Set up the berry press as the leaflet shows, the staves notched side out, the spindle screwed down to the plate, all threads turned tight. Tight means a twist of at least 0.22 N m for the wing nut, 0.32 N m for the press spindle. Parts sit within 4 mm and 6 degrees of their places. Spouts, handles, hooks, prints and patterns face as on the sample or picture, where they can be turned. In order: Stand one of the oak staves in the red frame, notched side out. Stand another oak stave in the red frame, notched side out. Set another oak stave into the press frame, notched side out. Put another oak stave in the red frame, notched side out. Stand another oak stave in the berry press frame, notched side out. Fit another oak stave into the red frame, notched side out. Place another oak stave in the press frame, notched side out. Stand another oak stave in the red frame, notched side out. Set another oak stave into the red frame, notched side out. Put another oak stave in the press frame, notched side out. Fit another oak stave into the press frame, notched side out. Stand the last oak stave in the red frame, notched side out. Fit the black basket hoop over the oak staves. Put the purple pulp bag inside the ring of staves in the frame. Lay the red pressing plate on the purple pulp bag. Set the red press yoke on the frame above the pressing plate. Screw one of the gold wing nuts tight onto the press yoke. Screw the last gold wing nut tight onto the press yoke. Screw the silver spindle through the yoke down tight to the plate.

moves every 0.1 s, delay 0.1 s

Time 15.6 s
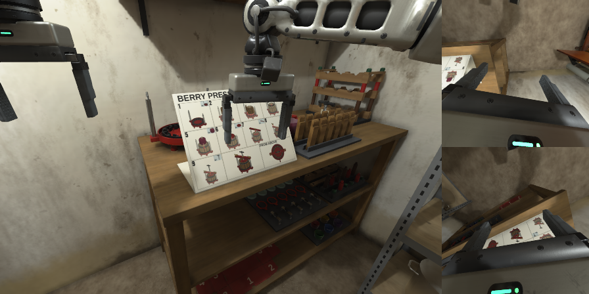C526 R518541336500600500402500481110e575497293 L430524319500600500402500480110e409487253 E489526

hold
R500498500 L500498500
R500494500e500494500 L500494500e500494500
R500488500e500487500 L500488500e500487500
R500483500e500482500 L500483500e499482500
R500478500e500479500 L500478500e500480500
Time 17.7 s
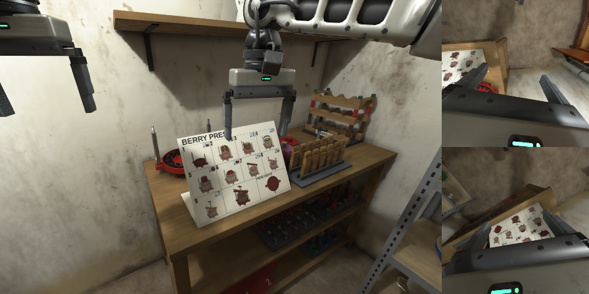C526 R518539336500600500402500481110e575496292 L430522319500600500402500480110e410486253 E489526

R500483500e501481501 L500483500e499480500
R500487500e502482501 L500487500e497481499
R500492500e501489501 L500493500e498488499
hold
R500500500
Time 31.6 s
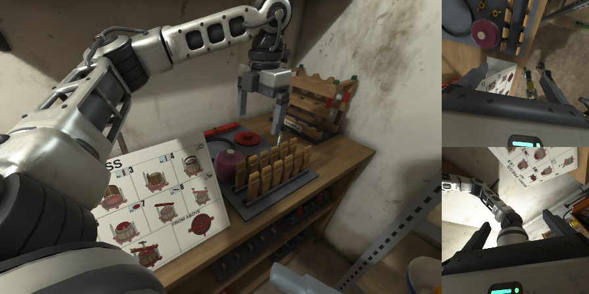C537 R511563257418489556464586464110e605566173 L537554344500600500545500411110e468518339 E549536

E543508
hold
hold
hold
hold
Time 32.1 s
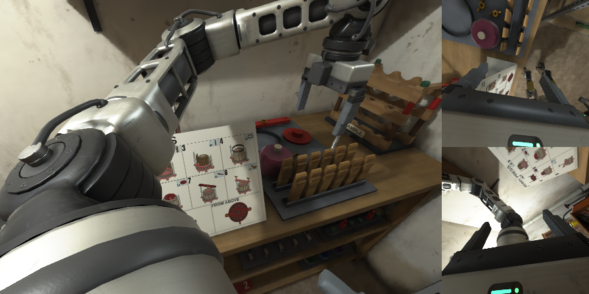C538 R516562255427489568459586470110e596565158 L555553337500600500531500405110e486517343 E557538

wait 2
L500504500500510500460
L500509500500520500460
L501513499500529500460
L501515499500535500465
L501516499500537500500
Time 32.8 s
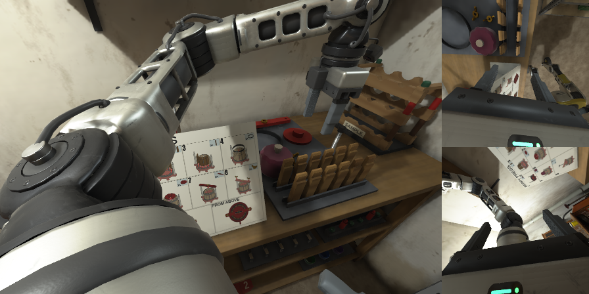C538 R516562255427489568459586470110e596565158 L555557337500600500498500400050e485520343 E557538

L500516499500537500500
L500516499500538500500
L501516500500538500500
L501515499500538500500
L501516499500538500500e497505501
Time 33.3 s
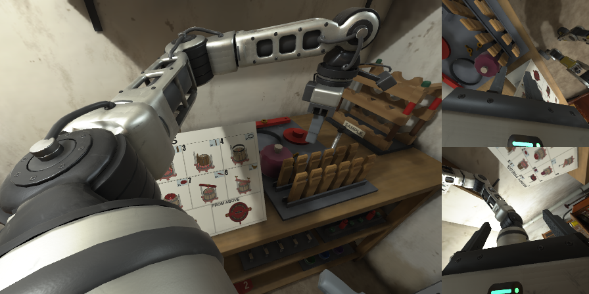C538 R516562255427489568459586470110e596565158 L556566337500600500434500425037e485525344 E557538

L501516499500538500500e497505501
L501516499500538500500e498506501
L501516499500538500500e498507501
L500516499500537500500e498507501
L501516499500537500500e501505500
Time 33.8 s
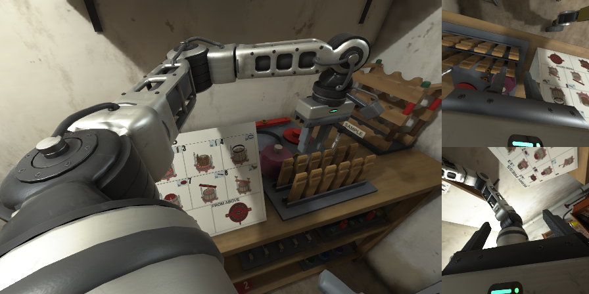C538 R516563255427489568459586470110e596565157 L556575336500600500401500486037e485528345 E557538

L501516499500538500500
L501515499500538500500
L500515499500538500500
L500516499500538500500
L501516500500538500500
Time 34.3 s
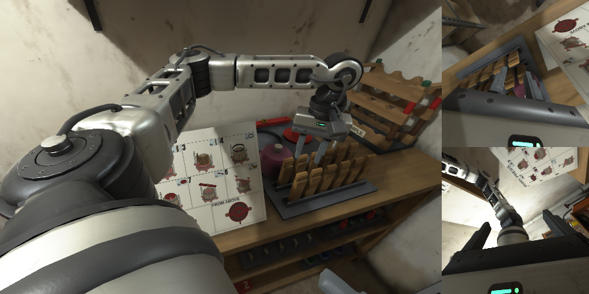C538 R516562255427489568459586470110e596565158 L556583335500600500416500554037e485531345 E557538

L501516499500537500500
L501516499500536500500
L501513499501531500500
L500509500500523500500
L500504500500512499500
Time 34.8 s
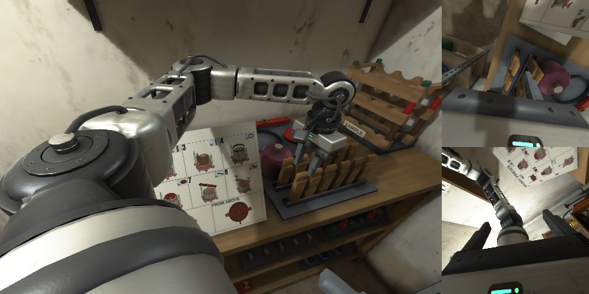C538 R516562255427489568459586470110e596565158 L557591335499600500463500593037e485534345 E557538

L500501500
L500500500500501500500
hold
hold
L500516500500499500500
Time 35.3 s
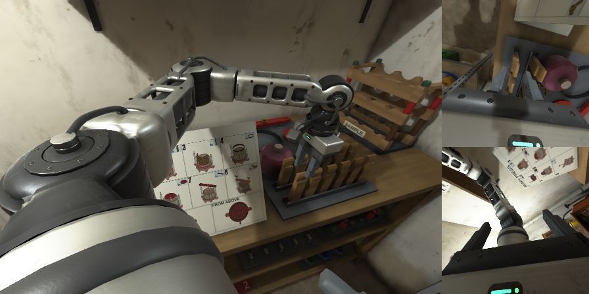C538 R516562255427489568459586470110e596565158 L557592335500600500471500596037e485535345 E557538

L500531499
L500537499e503510499
L500533500
L500520500
L500507500
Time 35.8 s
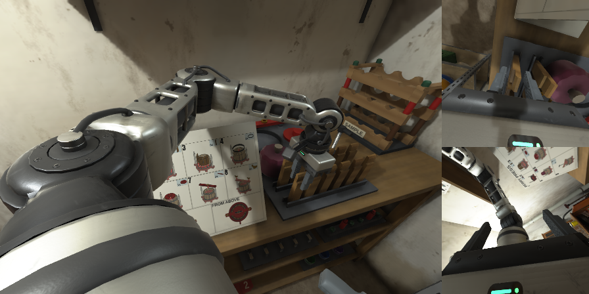C538 R516562255427489568459586470110e596565158 L557607335500600500470500595037e486540344 E557538

hold
hold
L500500500500500500464
hold
hold
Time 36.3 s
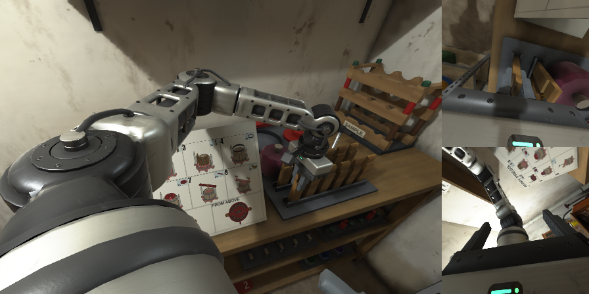C538 R516562255427489568459586470110e596565158 L557608335500600500470500595015e486540344 E557538

hold
L500492500
L500477500
L499460503500495499500
L497449507500487498500
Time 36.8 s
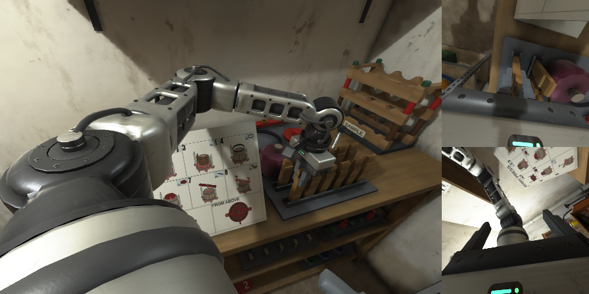C538 R516562255427489568459586470110e596565158 L557598335501600500467500594015e485537345 E557538

L495442511500479496500
L494439515499473495500
L493439517498469494500
L493439518497467494500
L491440518496466494500e489480499
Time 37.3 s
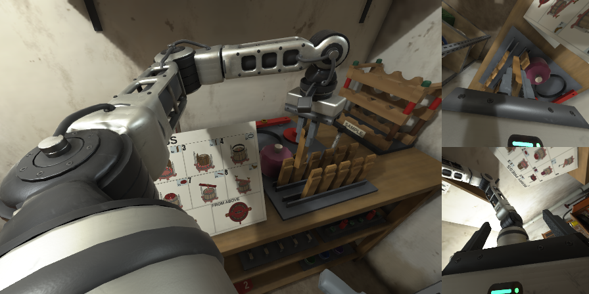C538 R516562255427489568459586470110e596565158 L553566343510599500426508567015e477527345 E557538

L489444520495465495500e489480498
L485452521495464495500
L481462521495463496500
L477473521495463497500
L474484521495463498500
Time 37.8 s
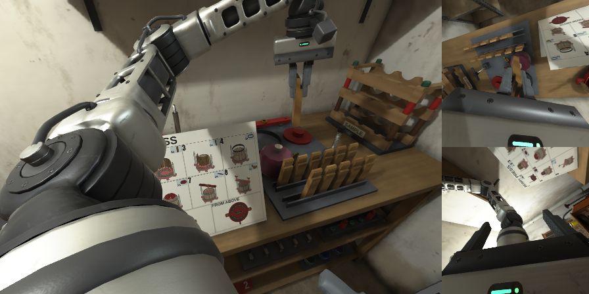C538 R516562255427489568459586470110e596565158 L545542354519598501402518504015e470520345 E557538

L470495522496463500500
L467505522496463500500
L464514522496463501500
L460521522496463501500
L457525521497464501500
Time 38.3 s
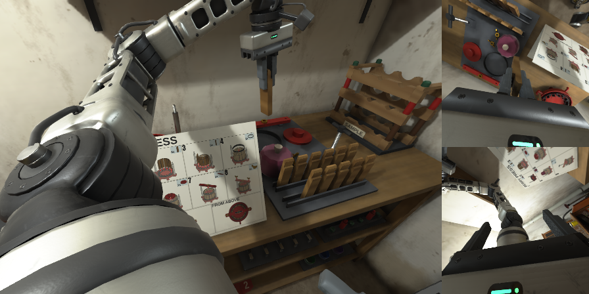C538 R516562255427489568459586470110e596565158 L526546366516599506422516439015e456524344 E557538

L454525520497463501500
L451524518496463500500
L449523517497463500500
L446522516497463500500
L443521514496463500500
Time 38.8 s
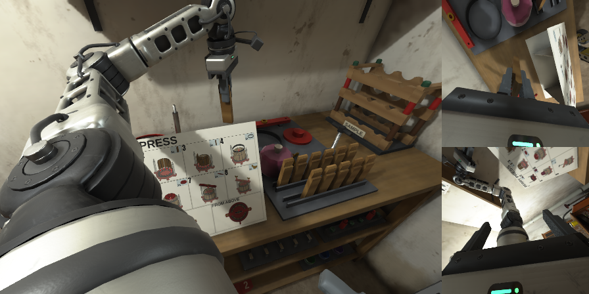C538 R516562255427489568459586470110e596565158 L499559376510599509480511403015e436532337 E557538

L440520512496464499500
L438519511496464499500e470513477
L438517510496465500500e474512478
L438516509496466500500e477512478
L438516508496466500500
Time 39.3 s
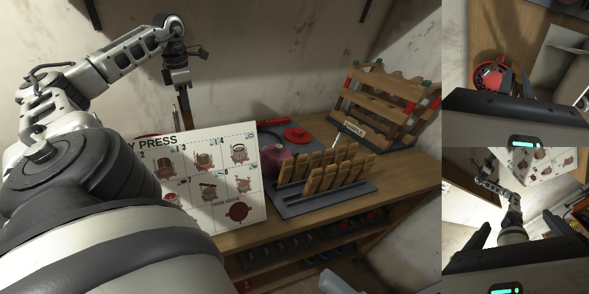C538 R516562255427489568459586470110e596565158 L466569382506600507545503411015e420538325 E557538

L437517507496466500500
L437517508496467501500
L437516508497467501500e488497486
L438515508498466501500
L438516508498466501500
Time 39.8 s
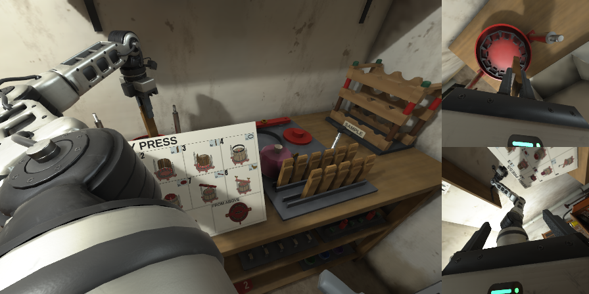C538 R516562255427489568459586470110e596565158 L432578387503600503589499455015e413538317 E557538

L442518508498469502500
L449521507498473502500
L464523505499481502500e503503503
L482524502500491501500e502508503
L496519501500497500500e501506501
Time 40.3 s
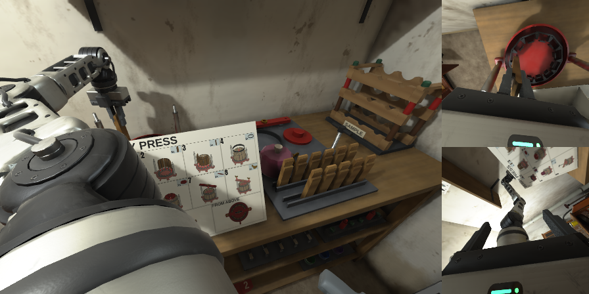C538 R516562255427489568459586470110e596565158 L409590389500600500600500496015e413539317 E557538

L500509501
hold
hold
hold
L501501501
L501503501500500501500
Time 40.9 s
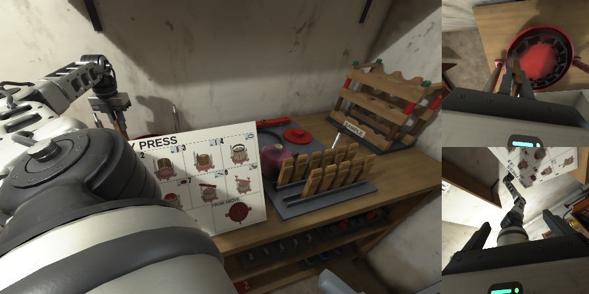C538 R516562255427489568459586470110e596565158 L409592390500600500600500497015e414539317 E557538

L501506500
L500509500
L500510500
L500510500
L501510500
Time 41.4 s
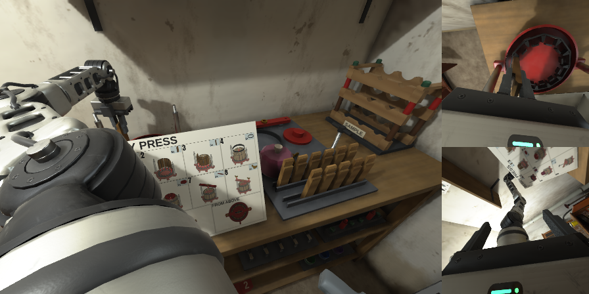C538 R516562255427489568459586470110e596565158 L409596390499600500600501497015e414540318 E557538

L501510500
L500506501
hold
hold
L500502500500500500521
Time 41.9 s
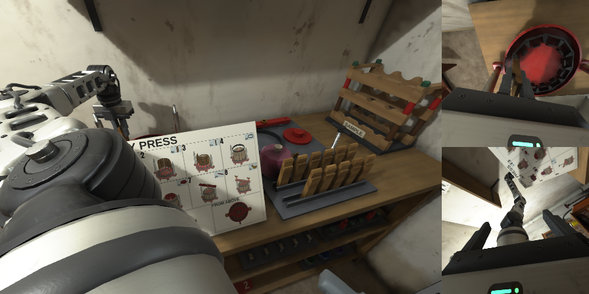C538 R516562255427489568459586470110e596565158 L409599390499600500600501497015e414540318 E557538

hold
L500502500
hold
L500497500
L500484500
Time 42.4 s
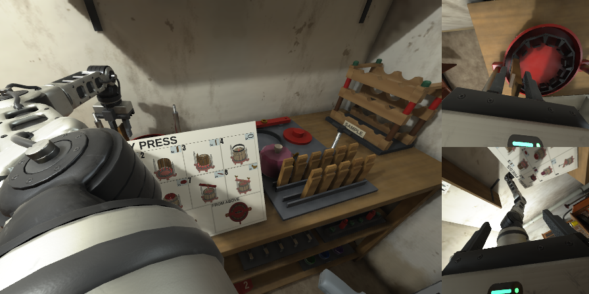C538 R516562255427489568459586470110e596565158 L409599390499600500600501497036e414540318 E557538

L501469500
L503463499500501500500e499493499
L509465499500502500500e500495499
L526473497500505500500e499498498
L544481494500508500500e499500499
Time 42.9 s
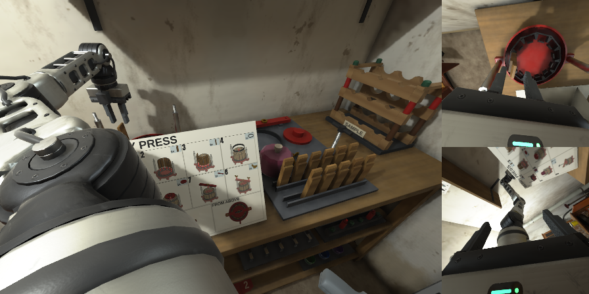C538 R516562255427489568459586470110e596565158 L414582389499600500600501493036e413537317 E557538

L556489492500510500500e501502502
L562494492500511499500e504502505
L564496491499512499500
L565497491499512499500
L565498493499512499500
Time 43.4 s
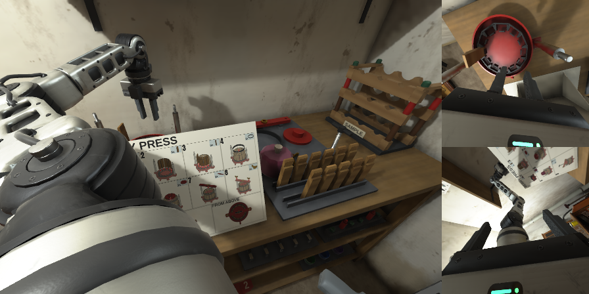C538 R516562255427489568459586470110e596565158 L447578384500600500596500473036e416537320 E557538

L564498495500512499500
L564499497500513500500
L564499498500513500500
L564500501500513499500
L564501504501514499500
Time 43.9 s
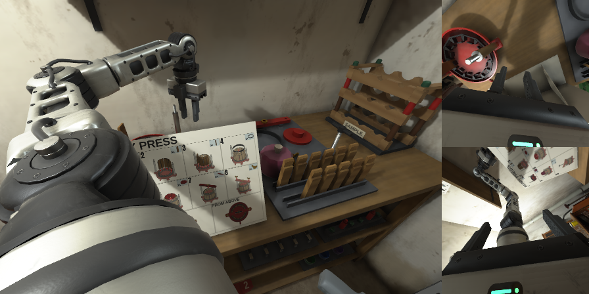C538 R516562255427489568459586470110e596565158 L481578383500600500587500451036e430534333 E557538

L564503506501514500500
L564504505501515500500
Re500500500 L563506500501516500500e546493518
L562508492501516500500
L559509483501517500500
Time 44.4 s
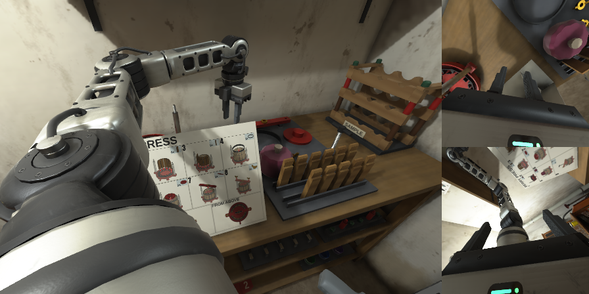C538 R516562255427489568459586470110e596565158 L516580383500600502569501428036e455530344 E557538

L556512473500517500500
L552513466500517499500
L548514460499517500500
L543515456499516500500
L538515455499515500500e526501499
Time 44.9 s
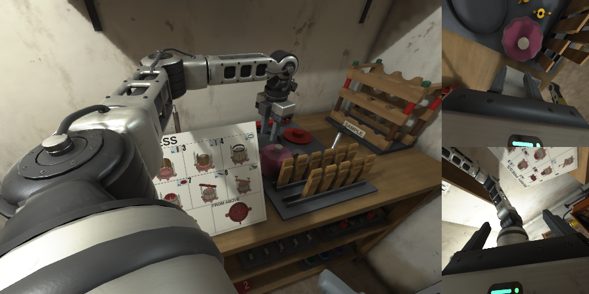C538 R516562255427489568459586470110e596565158 L543588364500600501543501410036e473532346 E557538

L530512461499513499500
L521508471499509499500
L511505484500505500500
hold
hold
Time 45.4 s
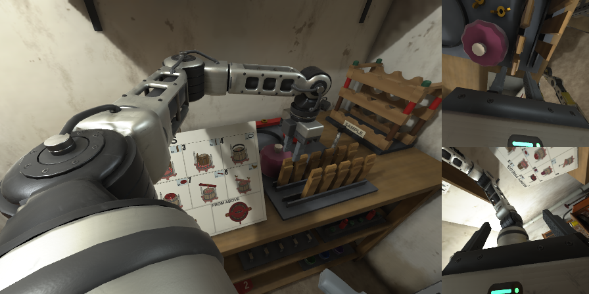C538 R516562255427489568459586470110e596565158 L553592351500600501530501404036e481532345 E557538

hold
L500500500
L500503500
L500516500
L500530500499500500500
L500536500
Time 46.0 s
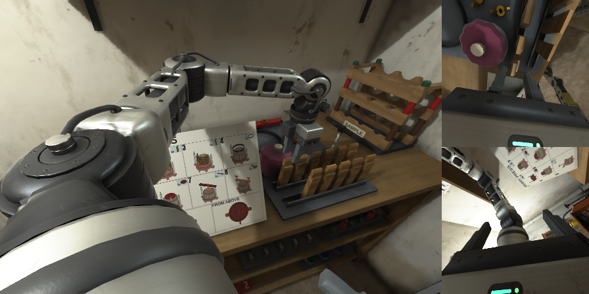C538 R516562255427489568459586470110e596565158 L553596351500600500530500405036e481535345 E557538

L500533500
L500520500
hold
hold
hold
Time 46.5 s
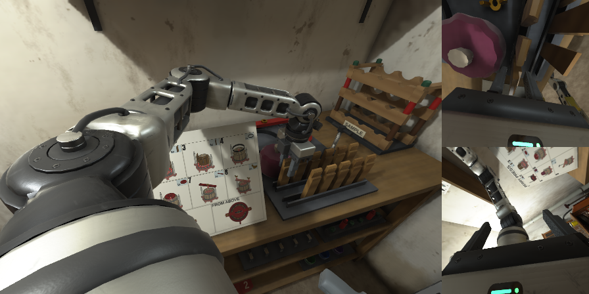C538 R516562255427489568459586470110e596565158 L553607351500600500530500405036e482538345 E557538

L500500501500499500464
hold
hold
hold
L500491500
L500476500
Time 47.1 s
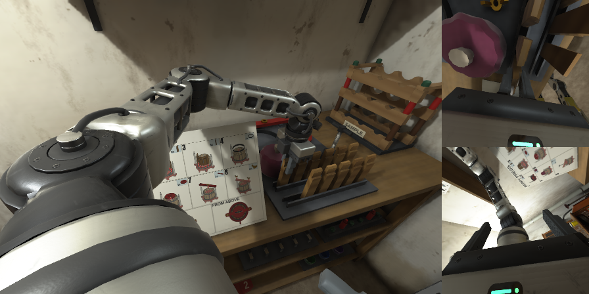C538 R516562255427489568459586470110e596565158 L553607351500600499531500405015e482538345 E557538

L498463502500497499500
L495457505500492500500
L488455511500483500500e488482501
L481452519500472499500e482481501
L475452524500465499500
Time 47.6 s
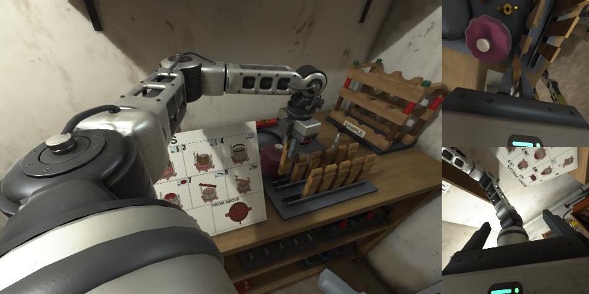C538 R516562255427489568459586470110e596565158 L549587354501600500548499412015e475530346 E557538

L474454525500463499500
L473456525500463499500
L471459524500462499500
L468465522500462499500
L464472520500462498500
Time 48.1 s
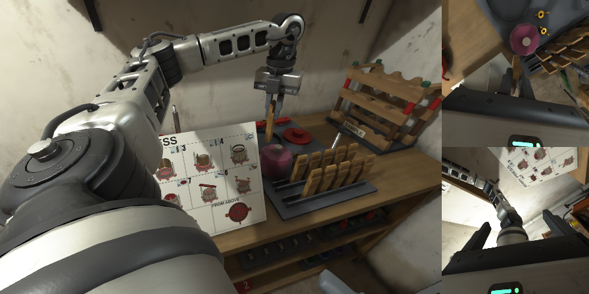C538 R516562255427489568459586470110e596565158 L534563368503600501593497464015e465524345 E557538

L460479518499463498500
L455486516499463498500
L450494514498462498500
L446501512498462497500
L442509509498463497500
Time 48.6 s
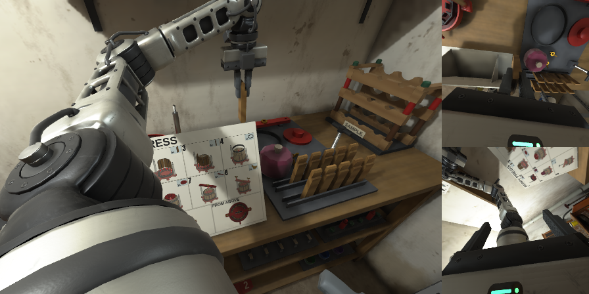C538 R516562255427489568459586470110e596565158 L510554377506600502594493533015e446528341 E557538

L440515506497465498500
L439519506497465498500
L439520507497465498500e463517475
L439520508496464498500e469518476
L439519509496463499500e474515478
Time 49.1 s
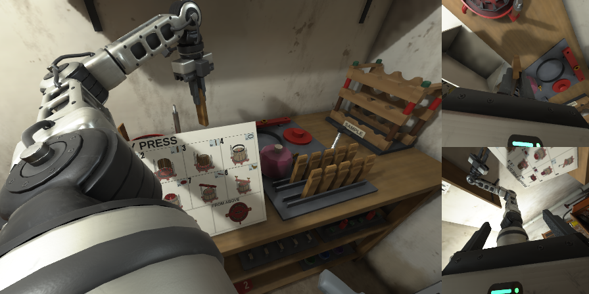C538 R516562255427489568459586470110e596565158 L478563381509600503552493585015e425536329 E557538

L440518510496463500500
L442517511497463501500
L445515513497463502500
L446514514497463503500
L447513515498463503500
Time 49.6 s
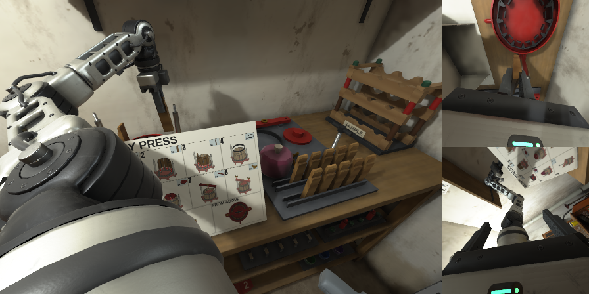C538 R516562255427489568459586470110e596565158 L446572387507600502485499599015e417539322 E557538

L448513516499463503500
L450513517499463503500
L452513517499464504500
L458516515500469504500
L469520511500477503500
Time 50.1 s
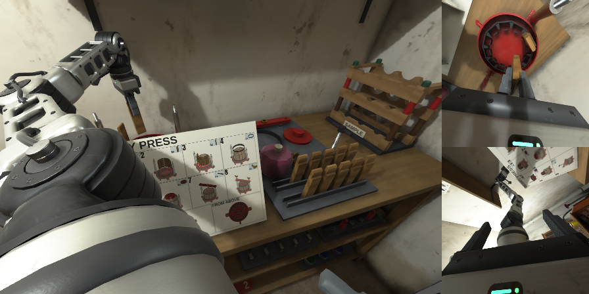C538 R516562255427489568459586470110e596565158 L419580395500600501426499567015e419537324 E557538

L482524507500486502500
L494527504
L499522501501499500500
hold
hold
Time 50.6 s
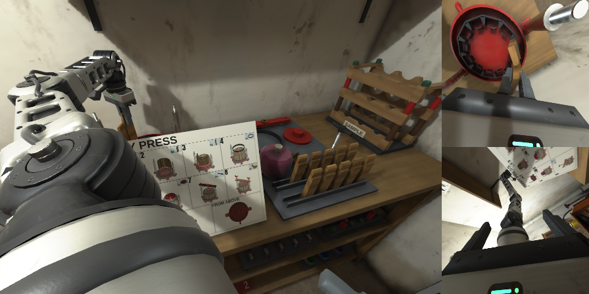C538 R516562255427489568459586470110e596565158 L412592398498600502415497552015e420537325 E557538

L501500500
hold
L500500500
L500502500e501504501
L500506500
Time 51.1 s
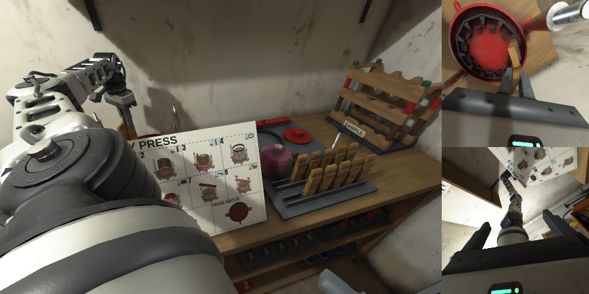C538 R516562255427489568459586470110e596565158 L412592398498600502415497553015e420538325 E557538

L500510500
L500512499
L500511500
L501511500
L501508500
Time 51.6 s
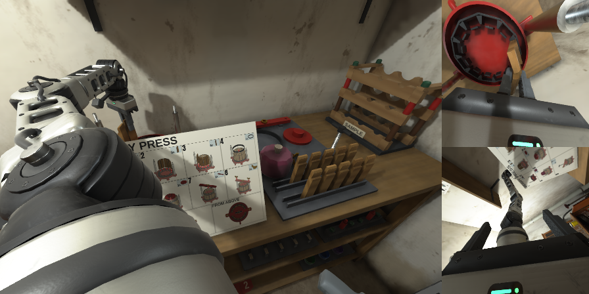C538 R516562255427489568459586470110e596565158 L412598398498600502415497553015e420540325 E557538

L500504500
hold
hold
L500503500500499500521
hold
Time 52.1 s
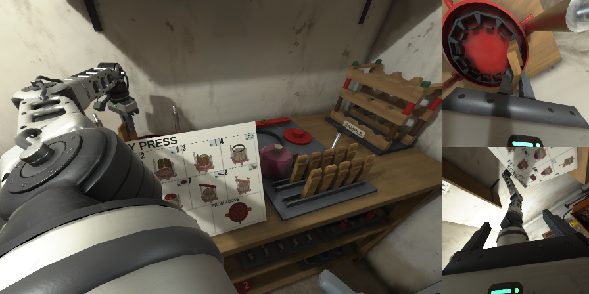C538 R516562255427489568459586470110e596565158 L412599398497600502415497552015e420540325 E557538

L500502500
hold
L500496500
L500483500
L500468500500501500500
